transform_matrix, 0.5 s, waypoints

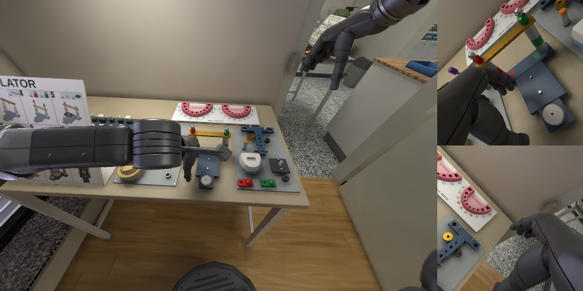R 507 -358 1107, 0 0 -100, 100 0 0, 96, tips 15 -12 123, 21 106 124, 4 106 125, -13 107 122, -28 104 102. L 440 -4 886, 1 2 -100, -96 26 0, 72, tips 15 -3 125, 24 -90 126, 7 -90 125, -10 -41 66, -21 -39 60. Base. Camera 172 -19 1247, 67 -16 -72, -20 -98 4
right matrix: 0.000 1.000 -0.003 0.507 1.000 0.000 0.002 -0.358 0.002 -0.003 -1.000 1.107; gripper: 0.096; thumb: 0.015 -0.012 0.123; index: 0.021 0.106 0.124; middle: 0.004 0.106 0.125; ring: -0.013 0.107 0.122; little: -0.028 0.104 0.102
left matrix: -0.262 -0.965 0.009 0.440 -0.965 0.262 0.016 -0.004 -0.018 -0.005 -1.000 0.886; gripper: 0.072; thumb: 0.015 -0.003 0.125; index: 0.024 -0.090 0.126; middle: 0.007 -0.090 0.125; ring: -0.010 -0.041 0.066; little: -0.021 -0.039 0.060
base: 0.000 0.000 0.000

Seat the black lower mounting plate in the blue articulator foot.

right matrix: 0.001 1.000 -0.002 0.507 1.000 -0.001 0.002 -0.358 0.002 -0.002 -1.000 1.107
left matrix: 0.332 -0.943 0.002 0.471 -0.943 -0.332 0.013 0.029 -0.011 -0.007 -1.000 0.881; middle: 0.007 -0.091 0.126; ring: -0.010 -0.041 0.065
